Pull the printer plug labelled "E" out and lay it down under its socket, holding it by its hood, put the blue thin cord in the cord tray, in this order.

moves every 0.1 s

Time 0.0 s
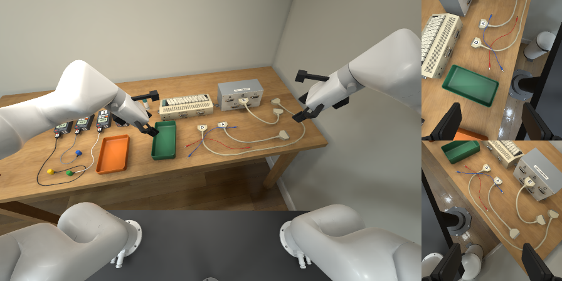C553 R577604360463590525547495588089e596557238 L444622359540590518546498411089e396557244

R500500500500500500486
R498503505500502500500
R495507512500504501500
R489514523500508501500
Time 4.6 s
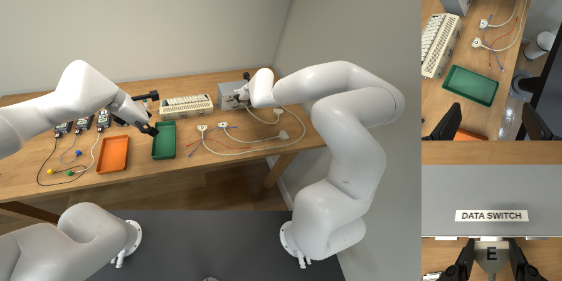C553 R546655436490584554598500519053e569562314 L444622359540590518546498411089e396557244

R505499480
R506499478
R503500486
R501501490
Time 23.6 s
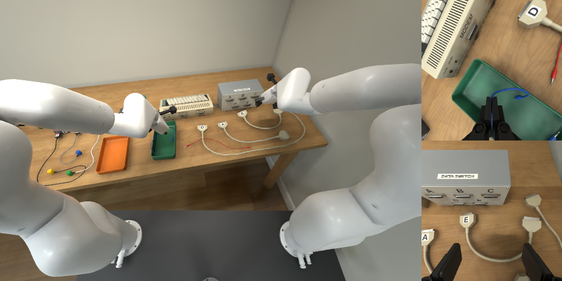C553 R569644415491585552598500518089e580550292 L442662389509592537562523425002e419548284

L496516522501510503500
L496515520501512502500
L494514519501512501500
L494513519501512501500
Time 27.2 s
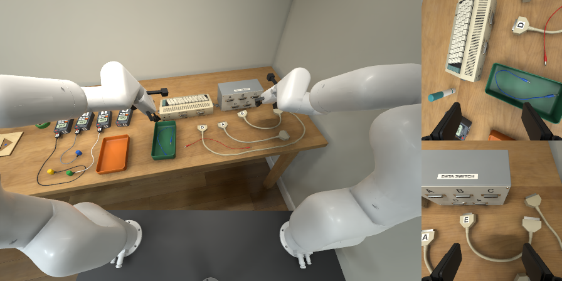C553 R569644415490585552598500518089e580550292 L435638394515592535539527412089e413548275

hold
hold
hold
hold
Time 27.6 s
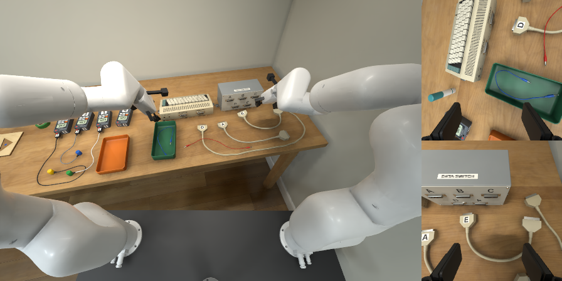C553 R569644415490585552598500518089e580550292 L435638394515592535539527412089e413548275

done
